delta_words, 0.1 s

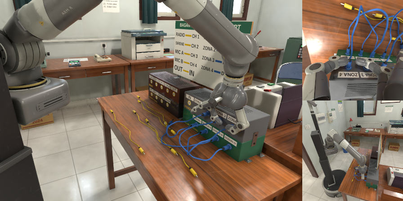R 263 358 645, 2 99 16, -56 -12 82, 19, tips 0 -23 158, 30 124 157, 0 19 160, -30 123 159. Base. Camera 494, 0 37 93, 100 0 0

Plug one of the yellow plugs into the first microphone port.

R left 31 up 24 away 9 tipaway 0 close 2t500502500i500500500m500500500r500502498 B500500500
